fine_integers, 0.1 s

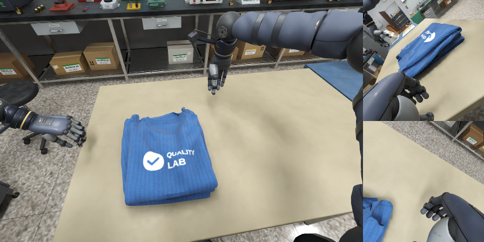R 612 -189 163, -44 8 -89, 88 -16 -45, 55, tips 15 12 124, 21 82 125, 4 82 125, -13 83 122, -28 85 109. L 486 332 65, 0 -18 -98, -1 98 -18, 26, tips 15 -26 124, 21 -67 126, 4 -68 125, -12 -68 121, -28 -70 109. Base. Head -7 49. Camera 128 -9 546, 66 -8 -75, -12 -99 0
61153,-18888,16341,-21179,-17603,4133,5530,1464,1157,12418,2082,8170,12544,358,8205,12543,-1287,8268,12194,-2775,8486,10925,48569,33225,6460,101,-31274,2760,2609,1487,-2623,12434,2141,-6678,12555,441,-6785,12530,-1244,-6779,12147,-2757,-6953,10877,0,0,0,-1206,8495

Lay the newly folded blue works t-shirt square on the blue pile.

60109,-20538,16783,-21258,-17996,3874,6000,1465,905,12417,2081,8345,12543,359,8456,12543,-1286,8517,12193,-2774,8738,10928,48579,33217,6457,100,-31276,2753,2606,1478,-2635,12433,2145,-6696,12560,444,-6779,12533,-1241,-6785,12144,-2750,-6959,10874,0,0,0,-1194,8496
